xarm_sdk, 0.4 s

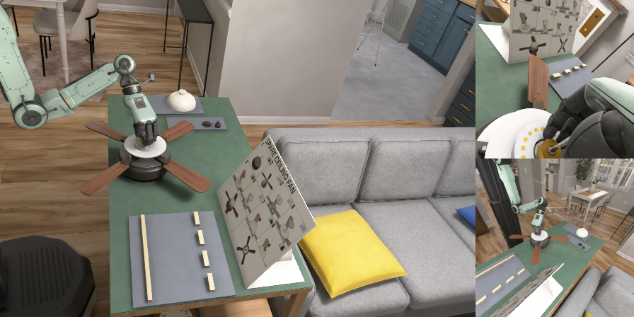R 501 -79 146, 0 0 -100, 21 -98 0, 26, tips 18 32 149, 31 77 150, 7 77 150, -14 51 67. Base. Camera 172 -1248 1014, 43 68 -60, 89 -42 16
arm.set_servo_cartesian([500.5, -78.6, 145.7, 179.8, -0.1, 12.2])
arm.set_gripper_position(190)
arm.move_thumb(18.4, 32.0, 148.8)
arm.move_index(31.4, 76.8, 149.6)
arm.move_middle(7.4, 76.9, 149.8)
arm.move_ring(-13.7, 51.5, 67.0)
base.move(0.0, 0.0, 0.0)

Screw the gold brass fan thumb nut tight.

arm.set_servo_cartesian([500.2, -78.1, 145.5, 179.8, 0.0, 29.5])
arm.set_gripper_position(286)
arm.move_thumb(18.4, 24.5, 148.2)
arm.move_index(31.4, 84.4, 149.8)
arm.move_middle(7.4, 85.0, 149.9)
arm.move_ring(-13.7, 49.5, 72.0)
base.move(0.1, 0.0, 0.0)
